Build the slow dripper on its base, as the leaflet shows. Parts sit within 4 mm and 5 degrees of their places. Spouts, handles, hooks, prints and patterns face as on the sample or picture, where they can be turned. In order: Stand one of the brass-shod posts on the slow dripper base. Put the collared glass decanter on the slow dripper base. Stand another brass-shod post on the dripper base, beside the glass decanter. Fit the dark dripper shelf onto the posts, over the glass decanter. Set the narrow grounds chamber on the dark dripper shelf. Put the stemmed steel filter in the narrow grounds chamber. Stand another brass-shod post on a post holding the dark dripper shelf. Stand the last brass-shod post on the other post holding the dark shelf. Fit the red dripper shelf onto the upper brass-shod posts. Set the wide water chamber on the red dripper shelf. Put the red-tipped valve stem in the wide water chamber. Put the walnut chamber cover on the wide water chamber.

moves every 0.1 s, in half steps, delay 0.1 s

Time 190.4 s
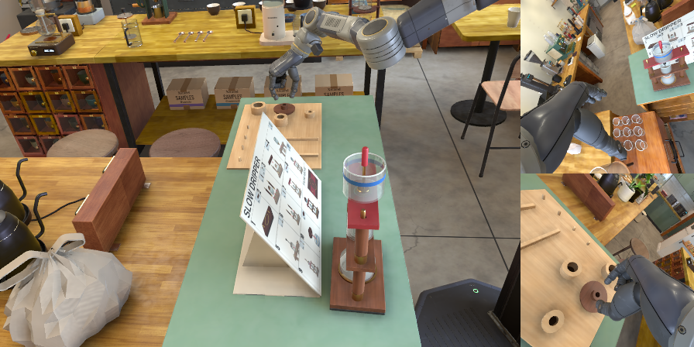C537 R506656557499600500401499490019t515523624i515571625m507544574r490540566l479539559e562596494 L595566345500600500597500523096t515512623i521394624m504394625r487393622l472396602e677563328

R501530504497500500500t500503500i500496500
R501536504t500504500i500495500
R500534503500500500500t500504500i500495500
R503522500t500504500i500495500
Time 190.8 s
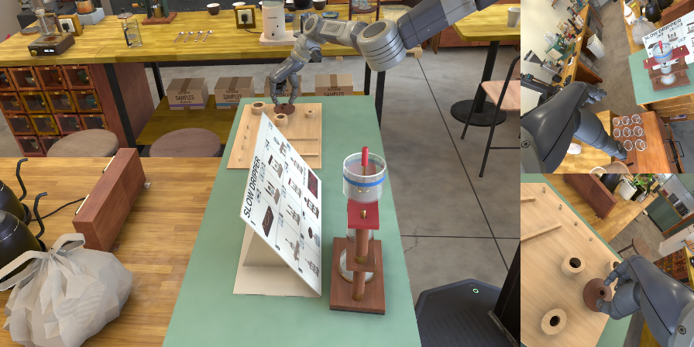C537 R505663557500600499401500490013t515527624i515567626m507544574r490540566l479539559e563599496 L595566345500600500597500523096t515512623i521394624m504394625r487393622l472396602e677563328

Rt500504500i500495500
Rt500504500i500495500
Rt500499500i500494500
Rt500501499i500497499
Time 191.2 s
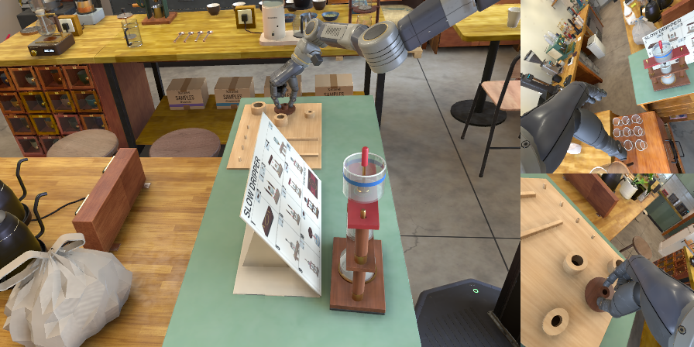C537 R506663557499600500401499490010t515528625i515562626m507544574r490540566l479539559e564599496 L595566345500600500597500523096t515512623i521394624m504394625r487393622l472396602e677563328

Rt501507498i501494498m500500499r500500499
Rt501513497i501492497m500500497r500500497l500500497
Rt502514497i502490497l501500497
Rt501513497m500500497r500500497
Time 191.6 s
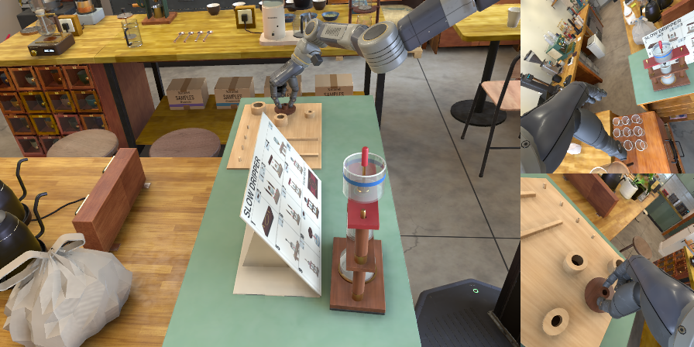C537 R506664557500600500401500490008t515529624i515561625m507544572r490540564l479539558e564599496 L595566345500600500597500523096t515512623i521394624m504394625r487393622l472396602e677563328

Rt501512497i502489497m500500497r500500497l501501498
R501500501m500500497r500500497l500500498
Rm500500497r500500497l500500498
R501498501m500500497r500500497l500500498
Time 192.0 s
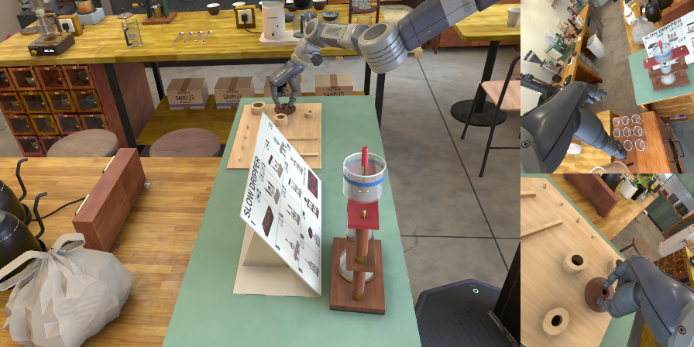C537 R506664557500600500401500490008t515529624i516561626m507544568r491540560l479539555e564599496 L595566345500600500597500523096t515512623i521394624m504394625r487393622l472396602e677563328

R501486501
R501470501m500500497r499501498l500501498
R502454493e489478486
R505444479e491476473
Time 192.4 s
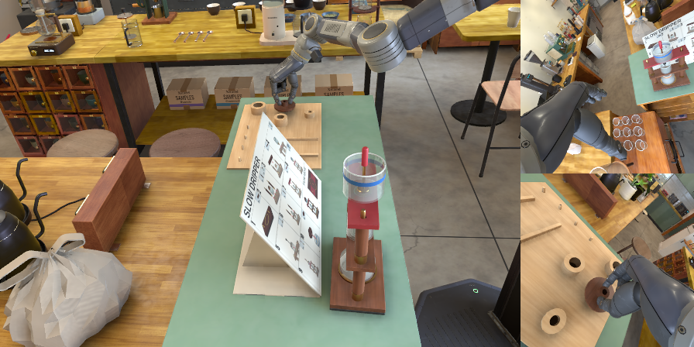C537 R505658557499600500401499490008t515530624i516561626m507544564r490540558l479540552e562597494 L595566345500600500597500523096t515512623i521394624m504394625r487393622l472396602e677563328

R510438455500498500500i501489496m500501498r500501499l500501499e497478453
R513434435500496500500e505480435
R515438420500494500500e511482427
R515442411499494499500r500502499e518484423
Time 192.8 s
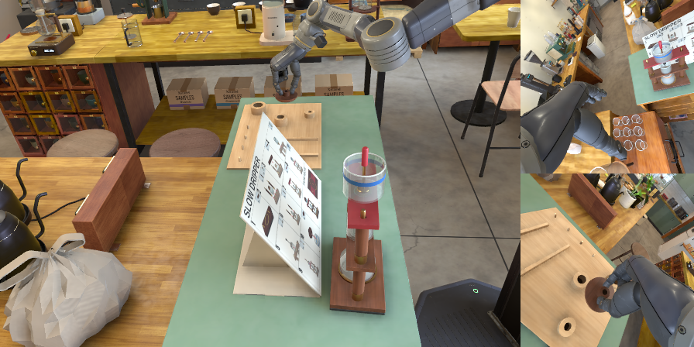C537 R508644543499600500401499487008t515530624i515561625m507545563r490541557l478541551e563593481 L595566345500600500597500523096t515512623i521394624m504394625r487393622l472396602e677563328

R515446408499496499500e525484421
R515450408499496499500e529484423
R515452408500494500500e535484426
R517454407500494500500e540484429
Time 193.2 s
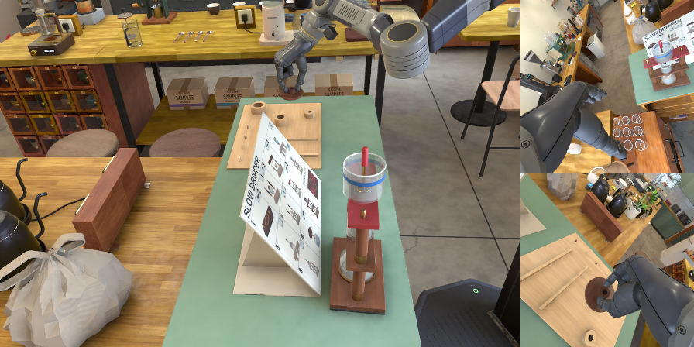C537 R511633523499600500401499483008t515530624i515561625m507545562r490543556l478541551e570589464 L595566345500600500597500523096t515512623i521394624m504394625r487393622l472396602e677563328

R517456407499494499500e544482431
R515456406499494499500e547484436
R515458406499494499500e551482438
R515458406500494500500e555482442
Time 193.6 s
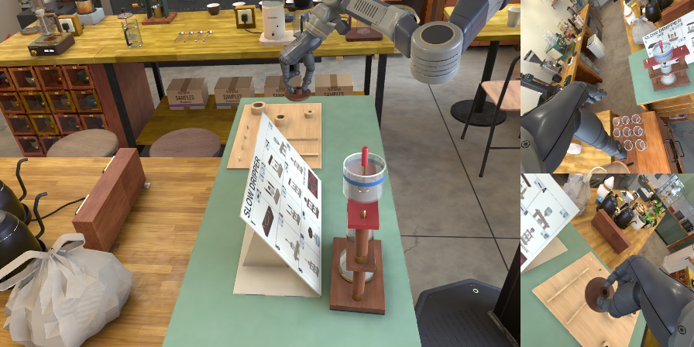C537 R514624501500600500402500479008t515530624i515561625m507545562r490543556l478541551e581586449 L595566345500600500597500523096t515512623i521394624m504394625r487393622l472396602e677563328

R517460407500494500500e558486448
R518460406e561486454
R517460404499496499500e559482458
R515460406499494499500e558482462
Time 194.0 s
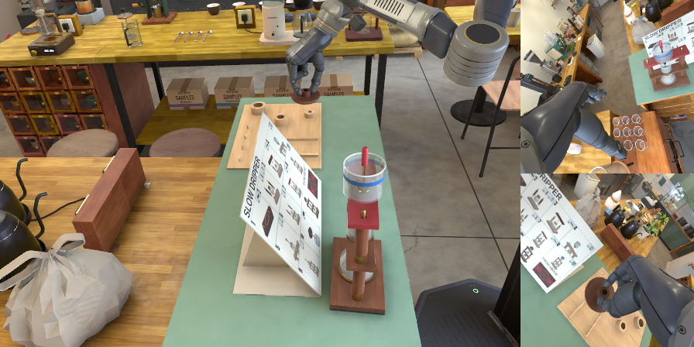C537 R518615480500600500403500476008t515530624i515561625m507545562r490543556l478541551e595582438 L595566345500600500597500523096t515512623i521394624m504394625r487393622l472396602e677563328

R515462406500494500500e556484469
R517462404499494501500
R517462404499494501500
R517462404499494499500
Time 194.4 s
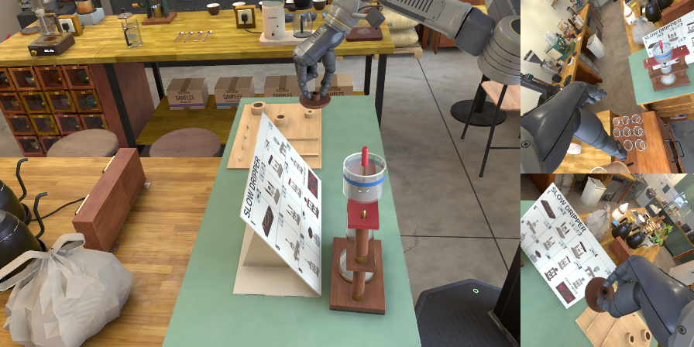C537 R521607458499600500404499471008t515530624i515561625m507545562r490543556l478541551e607580432 L595566345500600500597500523096t515512623i521394624m504394625r487393622l472396602e677563328

R517462404499494499500e547482483
R517462404500494500500e540480487
R516464403500494500500e539482488
R517464404499494501500
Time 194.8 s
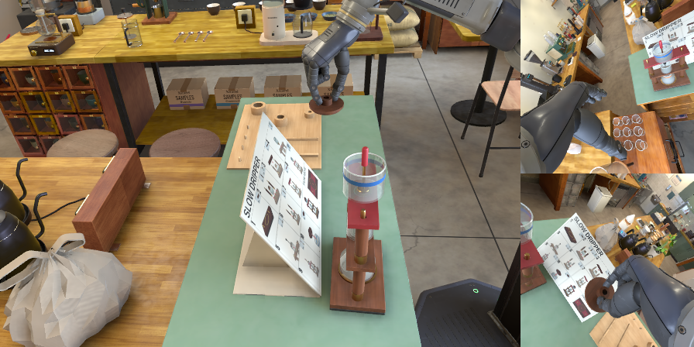C537 R524599436500600500406500467008t515530624i515561625m507545562r490543556l478541551e616576429 L595566345500600500597500523096t515512623i521394624m504394625r487393622l472396602e677563328

R517464404
R517466404500496500500
R517466401500494500500e513480496
R517468401497494500500e507474496
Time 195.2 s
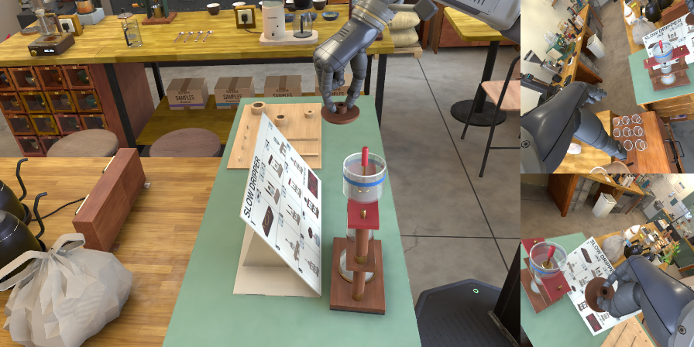C537 R527592417500600500407500464008t515530624i515561625m507545562r490543556l478541551e620574428 L595566345500600500597500523096t515512623i521394624m504394625r487393622l472396602e677563328

R518472403497494500500e503478497
R518476409500494500500e496480498
R515484423e494484500
R510494441499496501500
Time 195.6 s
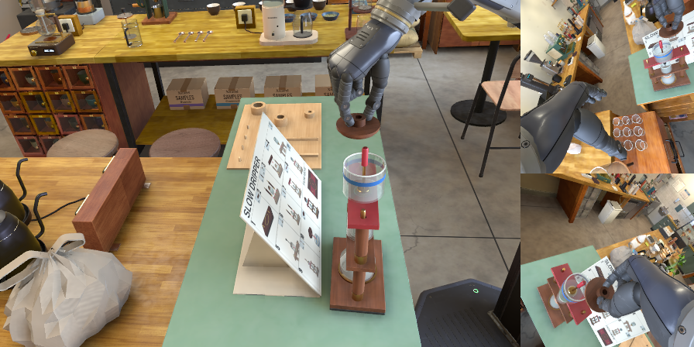C537 R531586394500600500408500460008t515530624i515561625m507545562r490543556l478541551e621568427 L595566345500600500597500523096t515512623i521394624m504394625r487393622l472396602e677562328

R507504466
R505510487
R503510497
hold
